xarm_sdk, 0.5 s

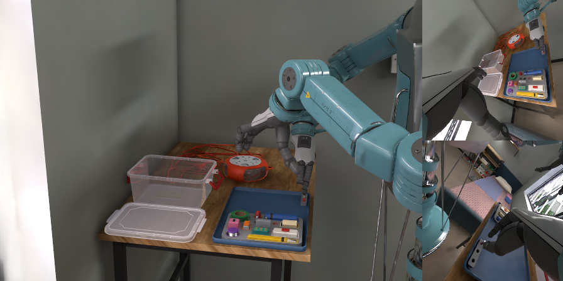R 332 -100 52, 0 4 -100, 2 100 4, 4, tips 15 33 124, 16 61 126, 6 43 75. L 405 216 225, 0 0 -100, -71 71 0, 96, tips 15 36 106, 21 -129 107, 4 -130 108. Base. Camera 320 1250 598, 18 -94 -30, -98 -20 1
right.set_servo_cartesian([332.3, -99.5, 52.2, 177.6, -0.1, 179.1])
right.set_gripper_position(39)
right.move_thumb(14.9, 32.6, 124.4)
right.move_index(15.5, 60.6, 125.7)
right.move_middle(6.5, 43.3, 74.5)
left.set_servo_cartesian([405.1, 216.3, 224.7, -179.9, 0.1, -135.0])
left.set_gripper_position(850)
left.move_thumb(15.0, 36.3, 105.9)
left.move_index(21.1, -129.4, 107.1)
left.move_middle(4.0, -130.5, 108.0)
base.move(0.0, 0.0, 0.0)

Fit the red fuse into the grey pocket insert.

right.set_servo_cartesian([332.8, -99.2, 32.7, 178.0, 0.1, 178.9])
right.set_gripper_position(40)
right.move_thumb(15.2, 33.1, 124.9)
right.move_index(15.4, 60.8, 125.8)
right.move_middle(6.5, 43.4, 74.7)
left.set_servo_cartesian([405.1, 216.3, 224.6, -179.9, 0.1, -135.0])
left.move_thumb(14.8, 36.7, 106.6)
left.move_middle(4.0, -130.5, 107.9)
